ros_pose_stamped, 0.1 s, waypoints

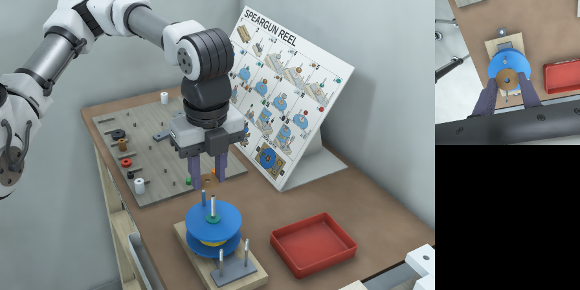R 539 -177 1022, 0 0 -100, 98 -21 0, 34. Base. Camera 191 -638 1503, 51 64 -58, 78 -62 0
pose: {position: {x: 0.5393, y: -0.1766, z: 1.0221}, orientation: {x: 0.777, y: 0.629, z: 0.001, w: 0.002}}
gripper: {position: 0.0343}
base: {forward: 0.0000, left: 0.0000, turn_left: 0.000}

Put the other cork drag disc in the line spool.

pose: {position: {x: 0.5369, y: -0.1876, z: 1.0171}, orientation: {x: 0.777, y: 0.630, z: -0.002, w: 0.001}}
gripper: {position: 0.0249}
base: {forward: 0.0001, left: 0.0003, turn_left: 0.000}
